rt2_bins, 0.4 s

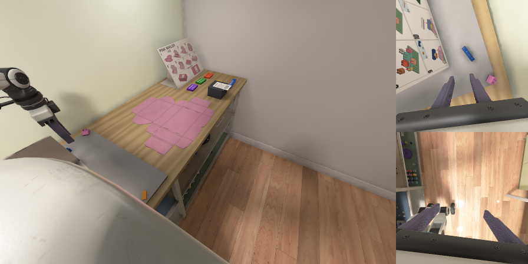R 331 -361 306, 0 0 -100, -16 -99 0, 128. L 210 729 116, 0 0 -100, 23 97 0, 44. Base. Head 30 46. Camera 141 40 564, 60 35 -72, 50 -87 0

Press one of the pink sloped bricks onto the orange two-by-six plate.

0 128 128 128 128 128 128 0 128 128 128 128 128 128 168 198 128 128 128 128
